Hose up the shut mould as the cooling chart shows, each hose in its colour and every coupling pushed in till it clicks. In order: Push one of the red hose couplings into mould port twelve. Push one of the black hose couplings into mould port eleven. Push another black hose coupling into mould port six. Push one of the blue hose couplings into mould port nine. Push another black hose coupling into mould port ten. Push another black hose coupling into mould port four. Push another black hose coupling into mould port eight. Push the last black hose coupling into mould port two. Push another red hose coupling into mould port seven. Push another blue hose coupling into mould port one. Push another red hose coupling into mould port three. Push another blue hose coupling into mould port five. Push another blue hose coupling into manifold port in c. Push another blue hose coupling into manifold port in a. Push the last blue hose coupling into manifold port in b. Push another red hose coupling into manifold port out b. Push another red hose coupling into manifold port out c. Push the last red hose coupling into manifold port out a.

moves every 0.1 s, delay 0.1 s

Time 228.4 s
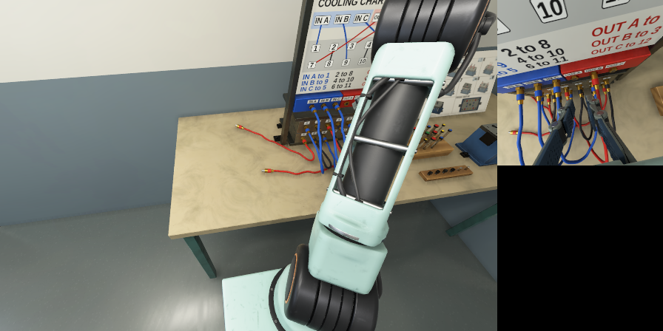C550 R602608408491591540597499524025e553522318 E491550

R448505481499481501500
R448506482499481501500
R447507482499481500500
R448508482499482500500
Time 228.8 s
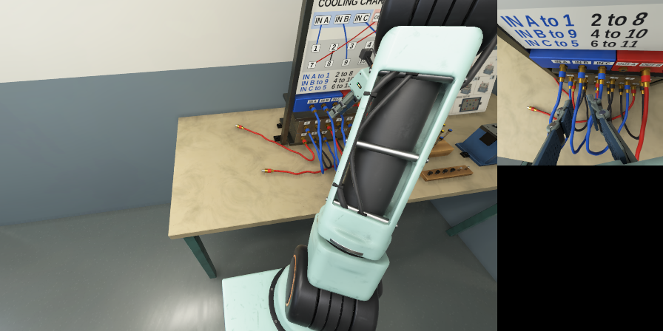C550 R579610399480591536587500550030e547514308 E491550

R449511482499482500500
R451516482499481501500e489495494
R452522483500481501500
R455528485500481500500
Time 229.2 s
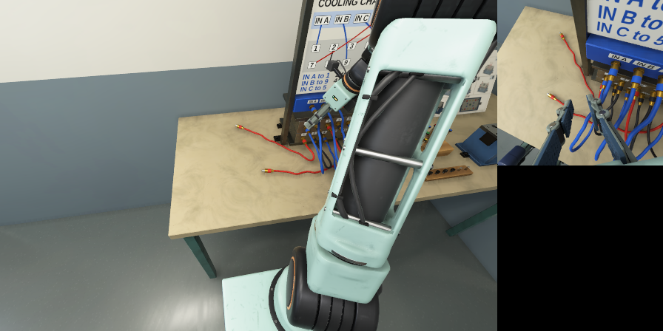C550 R557616391471591529570500572030e541510303 E491550

R459533486499481500500
R463537486499482500500
R465541487500482501500
R468542488500482501500
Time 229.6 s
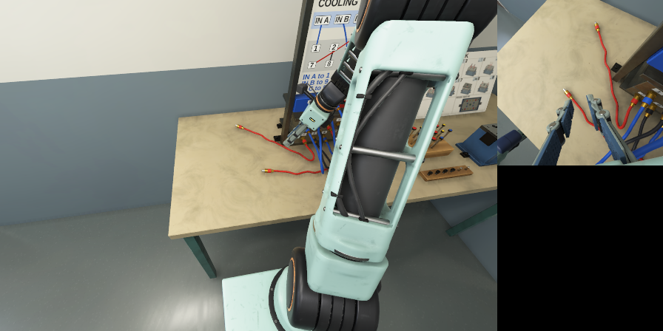C550 R539631385464591519547500588030e540511306 E491550

R472543490500484500500
R475543491500487500500
R483537494500492500500
R492529497500497500500
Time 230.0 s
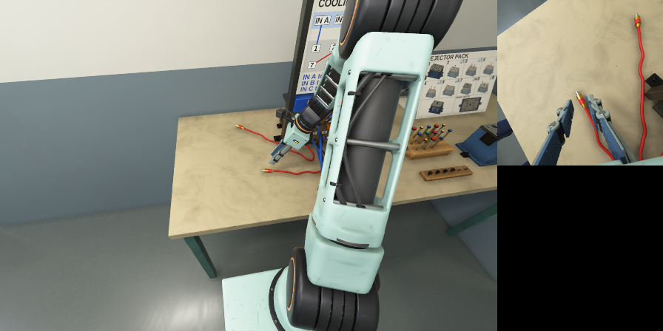C550 R527650381461591510526500597030e541518317 E491550

R497516498500499500500
hold
hold
hold
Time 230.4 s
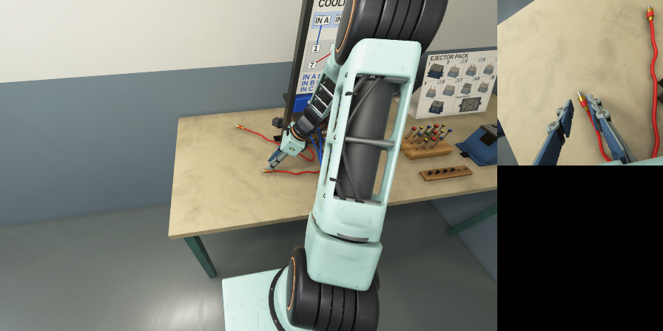C550 R526656380460591510524500597030e542522321 E491550

R500502501
R501514501500499497500e493507509
R501526502499499495500e490513515
R500527502499499496500e496514515
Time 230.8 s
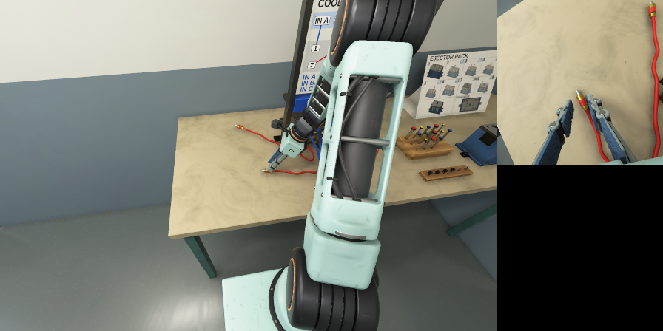C550 R526660381463592509523500597030e541523323 E491550

R501520501
R501510500
hold
hold
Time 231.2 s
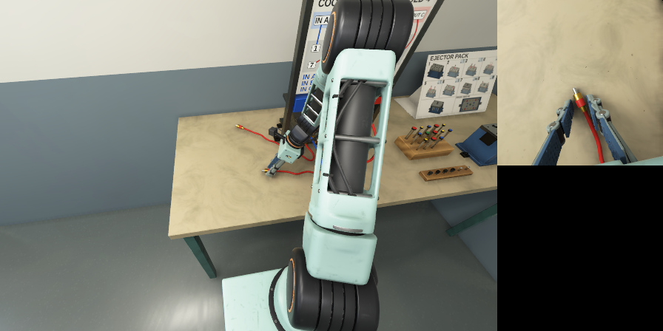C550 R526667381465593508523500597030e541528328 E491550

R500500499500500500470
hold
hold
R499500501
hold
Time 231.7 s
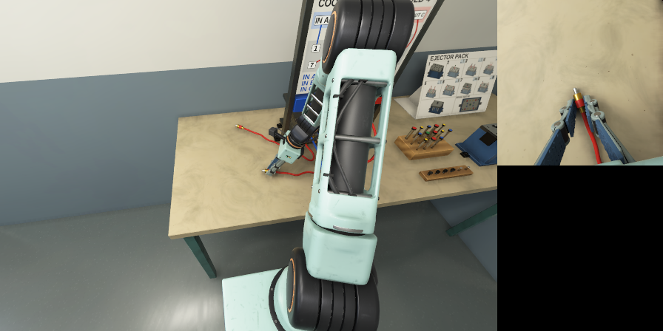C550 R526667381465593508523500597016e541528328 E491550

R500500500
hold
hold
hold
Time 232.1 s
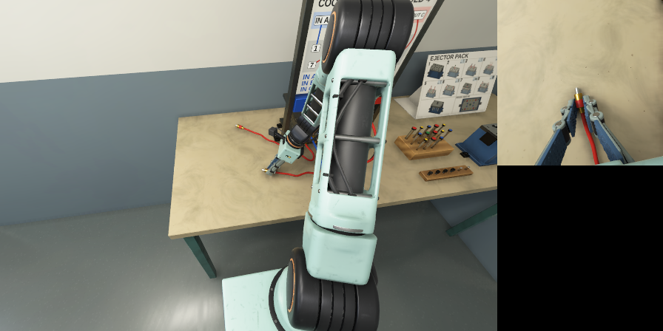C550 R526667381465593508523500597015e541528328 E491550

hold
R500484499
R502466496500501500500
R506458486500502500500
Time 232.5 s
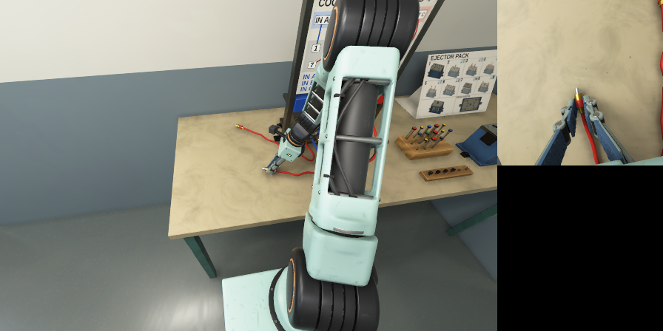C550 R526662380465593509523500597015e540527326 E491550

R510459475499504500500
R516464467499506500500
R521470463499508500500
R530475467499509500500
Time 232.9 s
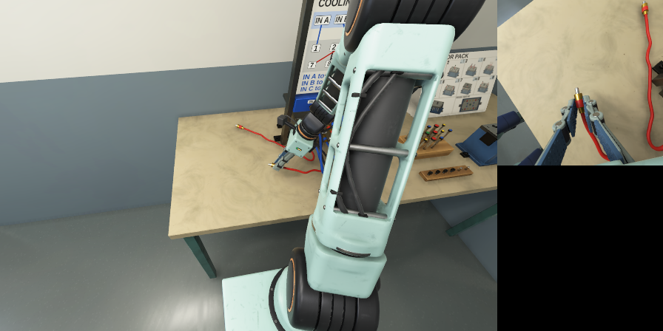C550 R532645369466593512530499595015e539513310 E491550

R538476474499510500500
R545479484499511500500
R550482493499511500500
R553484500499511500500
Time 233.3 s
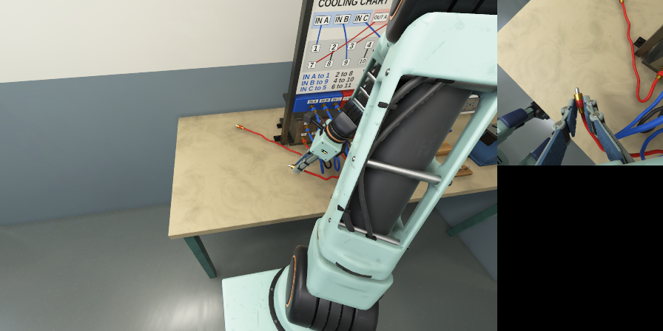C550 R548635360468593517545499589015e541506295 E491550

R553485504500511500500
R552486505500511500500
R552487505500511499500
R552486506500511499500e510505508
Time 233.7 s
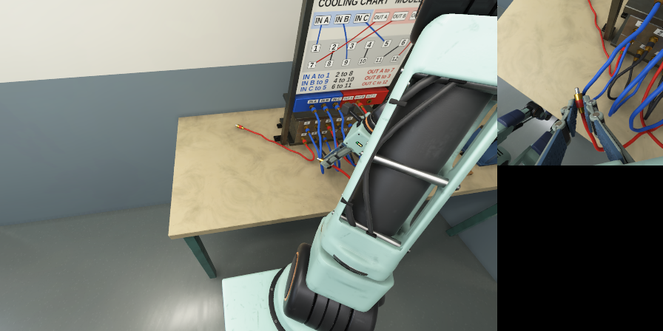C550 R571629361471593521559500581015e546507295 E491550

R552486506500511500500
R551486506500511500500
R552485506500511499500
R550482509500511499500
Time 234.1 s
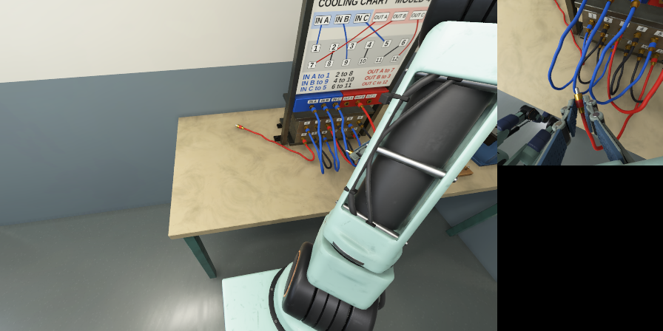C550 R594622363475593525572501570015e552510299 E491550

R547479512500511499500
R540473517501511499500
R532467522501511500500
R522463527500511500500
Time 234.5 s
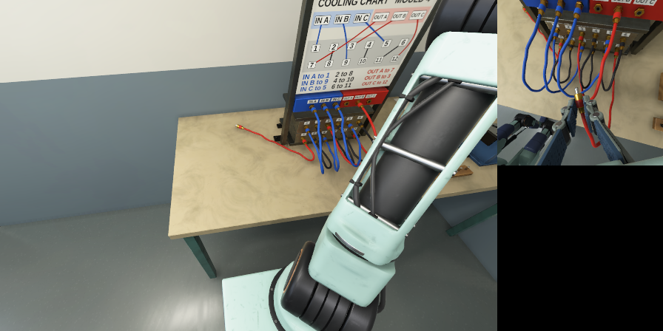C550 R613612369480593529582500557015e559514303 E491550

R514461532500511500500
R506459534501511499500
R502460535501510499500
R502466539501511500500
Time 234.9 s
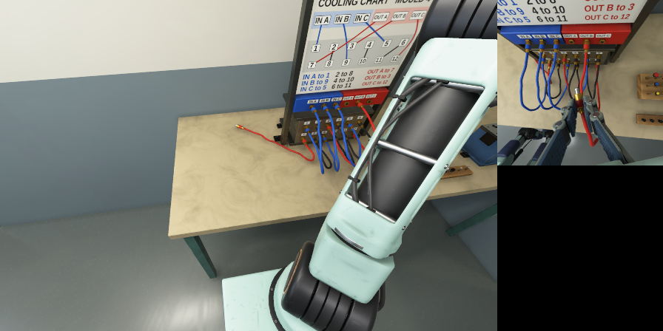C550 R619594383485594532591500542015e560517307 E491550

R505478542500511500500
R510505537500511500500
R513530530501511500500e507522523
R514545523502510500500e505520520
